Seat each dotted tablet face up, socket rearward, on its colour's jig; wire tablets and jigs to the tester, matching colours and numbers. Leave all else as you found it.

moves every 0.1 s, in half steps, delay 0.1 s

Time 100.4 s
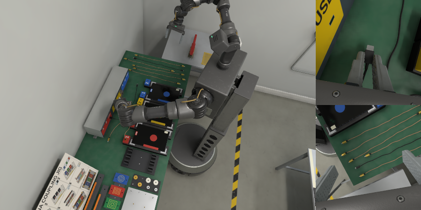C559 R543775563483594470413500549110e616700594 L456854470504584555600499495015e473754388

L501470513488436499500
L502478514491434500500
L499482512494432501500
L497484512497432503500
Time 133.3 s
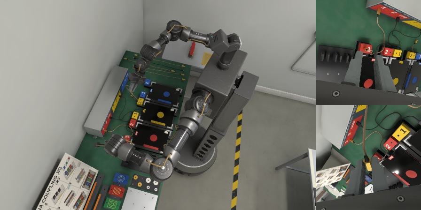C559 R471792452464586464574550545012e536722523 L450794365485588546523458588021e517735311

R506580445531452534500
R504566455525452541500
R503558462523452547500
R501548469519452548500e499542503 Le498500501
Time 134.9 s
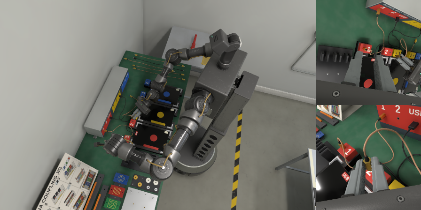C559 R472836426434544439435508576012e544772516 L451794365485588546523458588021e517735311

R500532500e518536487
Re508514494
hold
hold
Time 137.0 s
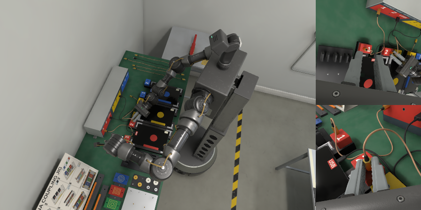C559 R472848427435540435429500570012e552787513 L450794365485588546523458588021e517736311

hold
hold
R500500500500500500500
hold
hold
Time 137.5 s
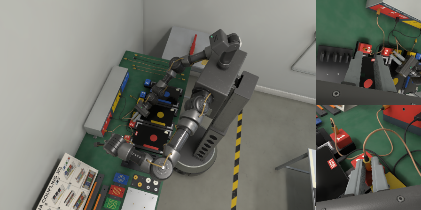C559 R472848427435540435429499570012e552787513 L450794365485588546523458588021e517735311

hold
R500500500500500500510
hold
hold
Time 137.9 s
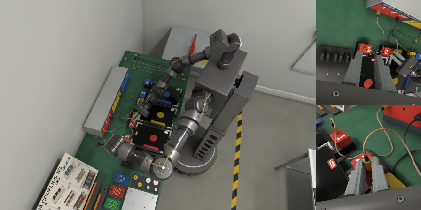C559 R472848427435540435429499570012e552787513 L451794365485588546523458588021e517735311

hold
R508494508 L502498510500500500503
R524484524501500497500 L504496533496502502500
R537468545503500497500 L507496565493504503500
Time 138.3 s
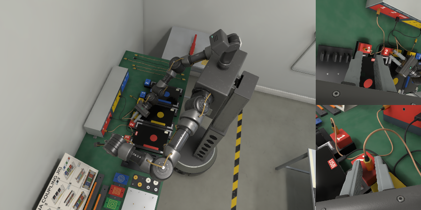C559 R472848427435540435429499570022e552787513 L451794366485588546523458588021e517735311

R543444566504500494500 L510504596490506502500
R546428584506502489500 L515516616488506503500
R546428598509502485500 L514526621486506504500
R547436606511502484500 L514532621488506503500
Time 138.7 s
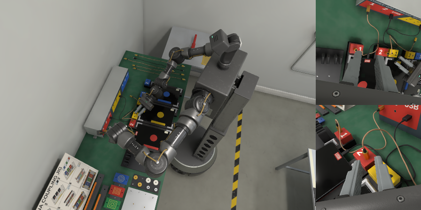C559 R480838439437545437430501571022e551779533 L452795383485590541527464589024e510731316

R546444609512502482500 L513536619488506503500e419466578
R548450612513504481500 L515538618488508503500e417466594
R548454617513504481500e525406590 L516540620488508503500e416470607
R549460620513504481500e533408584 L513542619490506502500e421482618
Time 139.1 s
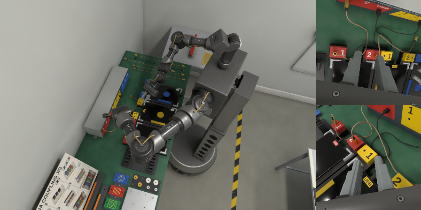C559 R490826461441557443432503573022e554762555 L455803407485593533531473591024e493724332

R547460619513504481500e541410578 L513544619490506502500
R549464620513504481500e548414573 L515548616490506502500
R549464620513504481500e552412567 L515546616490506502500
R549466620513504481500 L516548614489506500500
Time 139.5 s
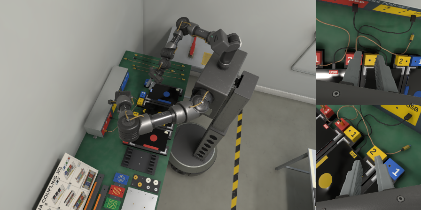C559 R499818485447569450435504575022e562744572 L458812431485595526536481591024e478721358

R550466622513504481500 L514550614487508501500
R548468623513506481500 L513554612488508503500
R548470623515506480500e564428540 L514558610490506502500
R548470623515506480500e566430536 L515560607490506502500
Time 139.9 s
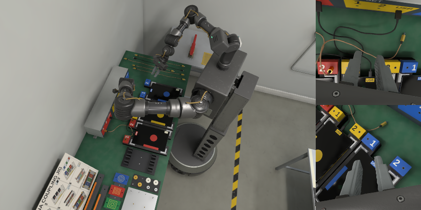C559 R509811510455579459438505578022e575730584 L460822455486597518541489591024e471726388

R549468625515506480500e568434531 L512566606489506500500
R551472624515506480500 L512572600489506500500
R550472627515506480500 L511580594492506501500
R550472627515506480500 L508580577492506501500
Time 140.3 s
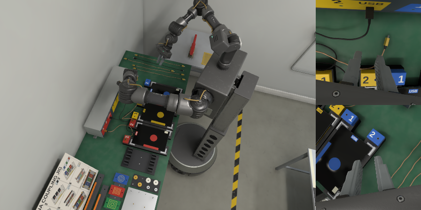C559 R519805534464588469442505581022e588717590 L463836476487598511544496590024e473735416

R549472625516506482500 L506570552
R549472625518506481500e544456505 L503552531496502502500
R548472623519508478500e536460502 L499528512
R544472614518508481500e528482503
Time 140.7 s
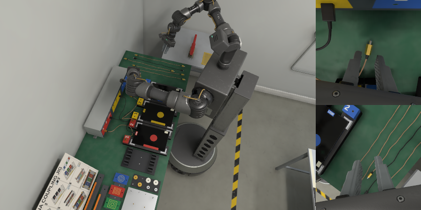C559 R529799560474595480445503584022e600709594 L465850489487599507547500588024e480747433

R538480595514506483500
R527486567510504489500
R514494536
hold
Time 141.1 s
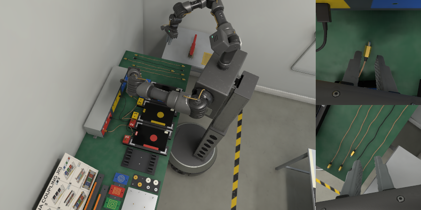C559 R536795579484598490449500586022e605706594 L464851489486599507547500588024e481748434

hold
hold
L501520497501500502500
L504542498503500503500
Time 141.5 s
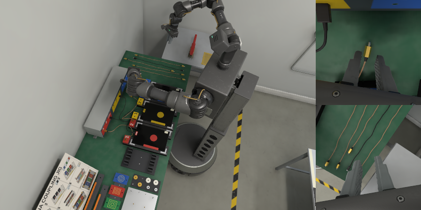C559 R537795580485598491449500586022e605706594 L464851489486599507547500588024e481748434

L504552498
L500544500501500502500
L500526500
hold
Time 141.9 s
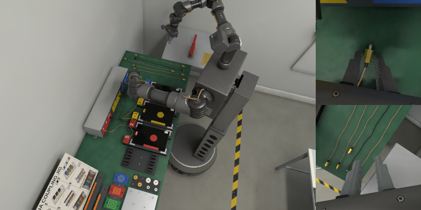C559 R537795580485598492450500586022e605706594 L465860489485598508547500588024e483754435

hold
L499500498500500500476
L499500498
hold
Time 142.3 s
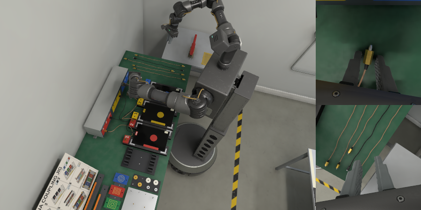C559 R537795580485598492449499586022e605706594 L465861489484598508547500588021e483755435

hold
hold
hold
L498472496
L498440490503500501500e477448477
